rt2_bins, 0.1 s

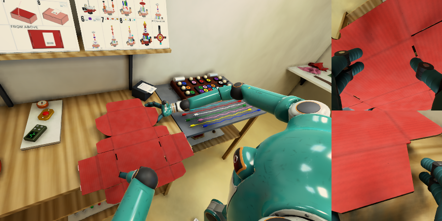R 688 -114 31, 67 65 -37, 74 -64 22, 100, tips 0 -59 145, 12 58 147, -12 58 147. L 445 212 43, 39 -22 -89, 80 57 21, 70, tips 0 44 145, 12 -43 147, -12 -43 147. Base. Camera 237 421 701, 39 -64 -66, -76 -63 15

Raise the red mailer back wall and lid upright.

0 128 128 128 128 128 128 51 128 128 128 128 128 128 128 128 128 140 117 129 108 118 135 113 128 128 128 128 128 128 128 128 128 128 128 128
